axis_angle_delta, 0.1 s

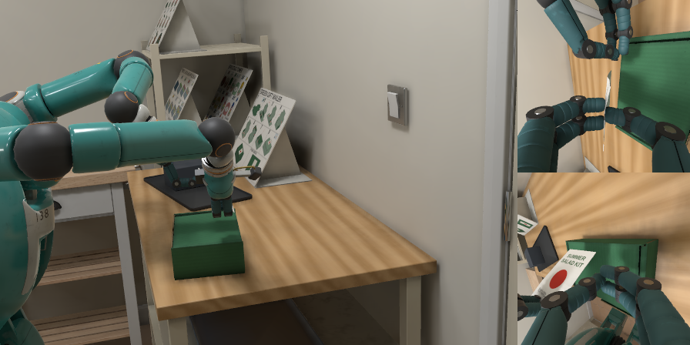R 550 -123 145, -1 65 -76, 4 -76 -65, 0, tips 0 -6 145, 12 3 146, -12 4 146. L 518 -52 193, 70 4 -71, -71 -2 -70, 0, tips 0 8 129, 12 -5 130, -12 -5 130. Base. Camera 592 -1384 539, 3 97 -25, 100 -5 -6

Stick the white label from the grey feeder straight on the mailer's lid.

right position: 0.0 0.0 0.0; thumb: 0.0 0.2 -0.1; index: 0.0 -0.1 -0.1; middle: 0.0 -0.1 -0.1
left position: 0.0 0.1 -1.4; rotation: -1.00 -0.05 -0.04 0.4; thumb: 0.0 -0.6 -0.4; index: 0.0 0.4 -0.3; middle: 0.0 0.5 -0.3
base: 0.0 0.0 0.0
